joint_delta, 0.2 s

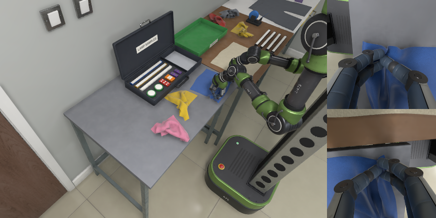R joints -22 -18 110 -15 -57 -155, 392 -121 823, -3 0 -100, -100 -2 3, 0, tips 0 -8 145, 12 2 146, -12 3 146. L joints -30 -14 108 -20 -62 -145, 392 77 824, -5 0 -100, 100 1 -5, 0, tips 0 6 145, 12 -3 146, -12 -2 147. Torso joints 698. Base. Camera 115 1000 1761, 37 -52 -77, -77 -63 5

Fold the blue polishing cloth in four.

R505509529510461482500t500523487i500481490m500482490 L505502533506470482500t500477487i500517491m500520489 B500500500
